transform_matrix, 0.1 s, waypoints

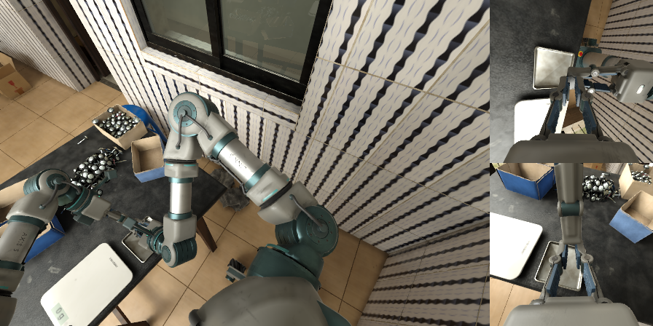R 464 -55 115, 86 7 -50, 14 -98 11, 12. L 485 -51 139, -47 -17 -87, -87 -7 48, 12. Base. Camera 86 -60 790, 28 -45 -85, -85 -53 0
right matrix: 0.483 0.143 0.864 0.464 0.169 -0.983 0.068 -0.055 0.859 0.113 -0.499 0.115; gripper: 0.012
left matrix: 0.145 -0.873 -0.466 0.485 -0.983 -0.073 -0.170 -0.051 0.114 0.483 -0.868 0.139; gripper: 0.012
base: 0.000 0.000 0.000

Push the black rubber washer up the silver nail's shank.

right matrix: 0.482 0.144 0.865 0.464 0.169 -0.983 0.069 -0.055 0.860 0.113 -0.498 0.115; gripper: 0.021
left matrix: 0.139 -0.871 -0.471 0.485 -0.984 -0.068 -0.164 -0.051 0.111 0.486 -0.867 0.139
